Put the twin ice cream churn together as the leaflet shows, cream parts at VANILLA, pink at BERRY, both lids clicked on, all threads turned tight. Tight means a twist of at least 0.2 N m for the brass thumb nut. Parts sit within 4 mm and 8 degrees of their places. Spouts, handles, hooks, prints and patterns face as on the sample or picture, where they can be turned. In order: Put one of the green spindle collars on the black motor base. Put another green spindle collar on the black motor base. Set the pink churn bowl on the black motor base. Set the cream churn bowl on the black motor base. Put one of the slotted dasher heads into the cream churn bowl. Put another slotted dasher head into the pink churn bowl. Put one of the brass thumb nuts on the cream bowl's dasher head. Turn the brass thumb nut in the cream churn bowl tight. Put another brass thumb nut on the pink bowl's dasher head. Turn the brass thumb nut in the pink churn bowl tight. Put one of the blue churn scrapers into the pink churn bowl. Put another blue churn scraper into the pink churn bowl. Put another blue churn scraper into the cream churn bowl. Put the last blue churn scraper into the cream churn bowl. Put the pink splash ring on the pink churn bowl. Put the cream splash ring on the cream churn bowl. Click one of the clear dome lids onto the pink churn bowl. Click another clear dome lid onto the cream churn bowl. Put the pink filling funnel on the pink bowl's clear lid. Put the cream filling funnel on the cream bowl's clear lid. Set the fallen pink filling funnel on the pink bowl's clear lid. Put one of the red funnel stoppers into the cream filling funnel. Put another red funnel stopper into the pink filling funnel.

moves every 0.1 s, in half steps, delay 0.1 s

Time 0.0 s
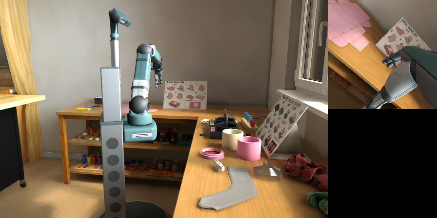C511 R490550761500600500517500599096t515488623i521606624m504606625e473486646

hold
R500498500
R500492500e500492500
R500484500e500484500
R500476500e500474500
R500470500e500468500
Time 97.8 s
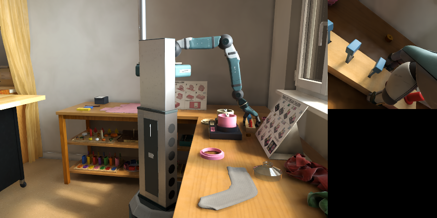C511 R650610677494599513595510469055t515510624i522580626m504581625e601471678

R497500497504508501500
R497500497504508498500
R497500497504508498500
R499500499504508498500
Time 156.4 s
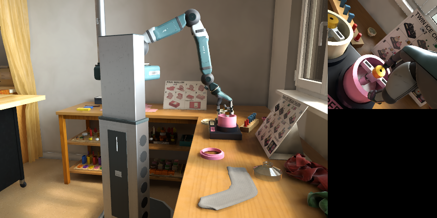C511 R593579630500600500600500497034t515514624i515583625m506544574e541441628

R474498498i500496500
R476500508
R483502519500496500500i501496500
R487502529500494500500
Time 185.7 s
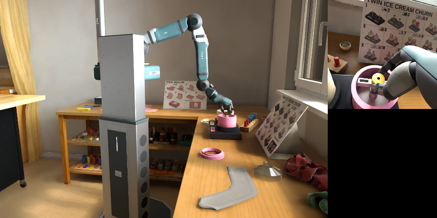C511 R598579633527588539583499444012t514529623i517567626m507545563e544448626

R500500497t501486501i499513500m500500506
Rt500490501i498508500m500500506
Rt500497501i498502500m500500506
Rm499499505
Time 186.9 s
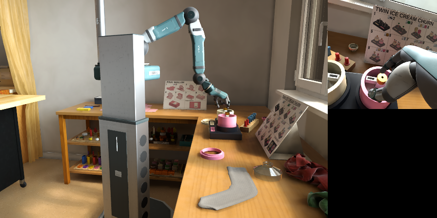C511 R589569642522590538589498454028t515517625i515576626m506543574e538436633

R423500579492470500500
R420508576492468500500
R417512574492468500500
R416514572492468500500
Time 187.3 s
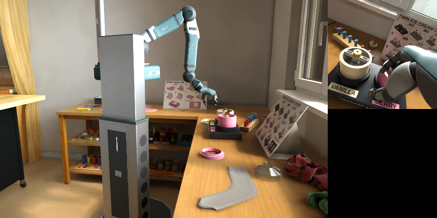C511 R571569657514593535597495475028t515517625i515576626m506543574e536435644

R414518571490466499500
R413520567491464498500
R411524563491464498500
R415528558491464498500
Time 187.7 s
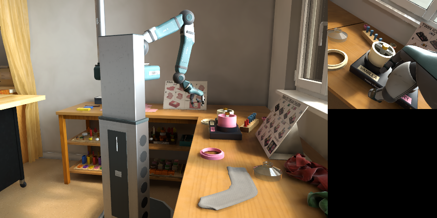C511 R553573670507595530600492501028t515517625i515576626m506543574e535440658

R416530554491466498500
R424530545494470497500
R441528533496476499500
R464520522497484500500
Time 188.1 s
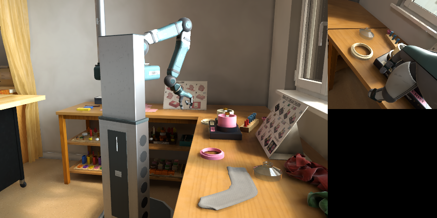C511 R536580680502597526596491525028t515517625i515576626m506543574e533450671

R485508511
hold
R499500501
hold
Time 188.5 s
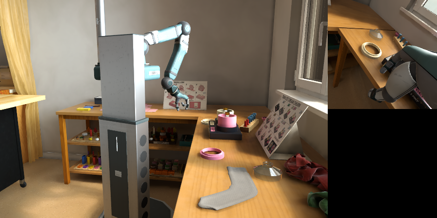C511 R533581682501597525595492529028t515517625i515576626m506543574e532451674

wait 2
Rt500494501i500509500m500501505
Rt499476499i501527495m499510521
Rt498460492i504542488m498544539
Rt500456483i505539485m498577530
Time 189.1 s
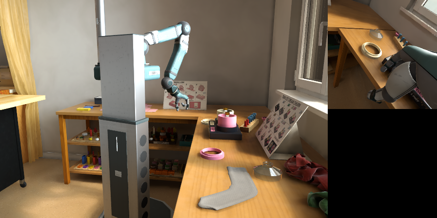C511 R533581682501597525595492529051t515504625i516593624m505547588e532451674

Rt499467482i505529485m499577511
Rt500484488
Rt501494494
hold
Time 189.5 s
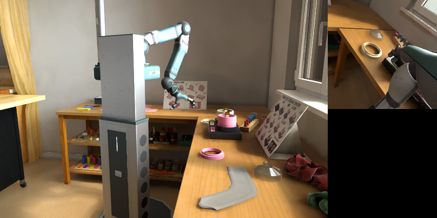C511 R533581682501597525595492529096t514465608i521629608m504628609e532451674

Rt501499499 B500500499
B500500494
B501500485
B502500474
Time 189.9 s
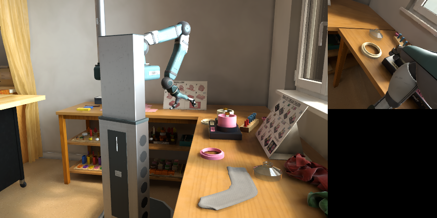C511 R533581681501597525596492528096t515464607i521630607m504630608e533451672

B503500463
R501500499 B503500453
B504500445
B504500438
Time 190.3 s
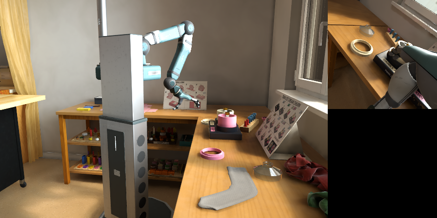C511 R541581672504597525598492517096t515464607i521630607m504630608e541451663

B505500432
B505500426
B505500422
B505500419
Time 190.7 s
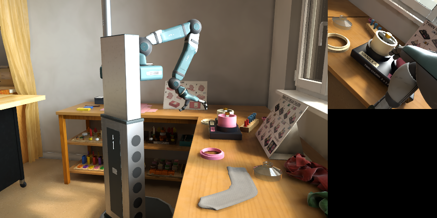C511 R552581656509597523600492496096t515464607i521630607m504630608e550451646

B506500418
B506500419
B506500420
B505500424
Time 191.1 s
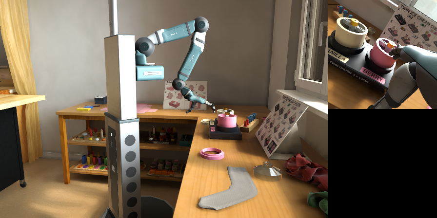C511 R560581634514597521596492473096t515464607i521630607m504630608e555451625

B505500429
B505500436
B505500443
B504500452
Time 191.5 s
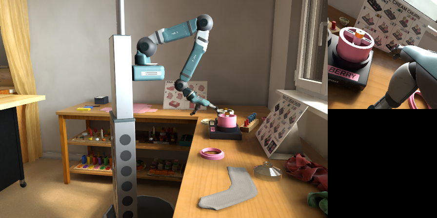C511 R562581614518597517588492454096t515464607i521630607m504630608e556451607

B503500462
B502500472
B501500482
R500500503 B501500492
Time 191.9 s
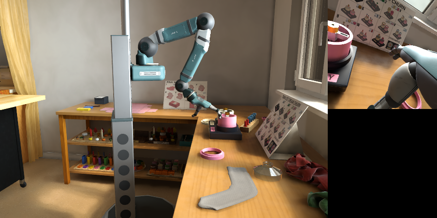C511 R562581604520597515583492445096t515464607i521630607m504630608e555451599

B504500493
R500500500 B509500484
B516500469
B523499455
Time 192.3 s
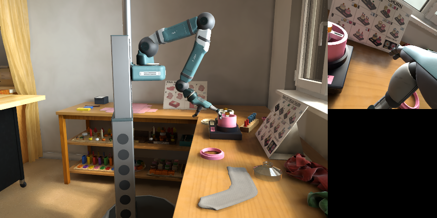C511 R563581601521597515581491442096t515464607i521630607m504630608e558451595

B528499443
R501500499 B532498434
R500500497 B536497426
B539497421
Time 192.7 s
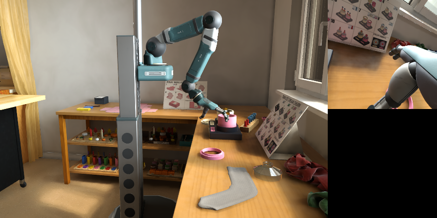C511 R571581585523597511570491429096t515464607i521630607m504630608e565451579

R501502499500500500500 B540497421
B540497421
B539497423
B537497428
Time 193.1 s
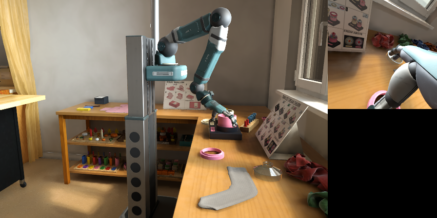C511 R577581562525597505552491415096t515464607i521630607m504630608e569451558

B533497435
B529498444
B523498456
R499498501 B517498467
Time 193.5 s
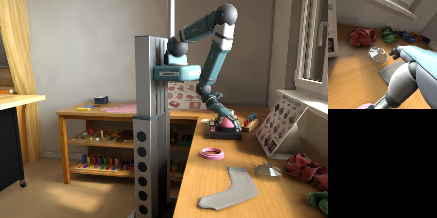C511 R578582543525597501535492407096t515464607i521630607m504630608e569451541

B511499480
hold
R500500503
hold
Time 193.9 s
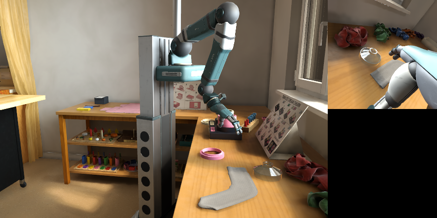C511 R578581537525597499530492405096t515464607i521630607m504630608e569451538

hold
hold
R521486503499490501500t500505504i500493506m500493506
R543470509497482503500t500512509i500488510m500488510
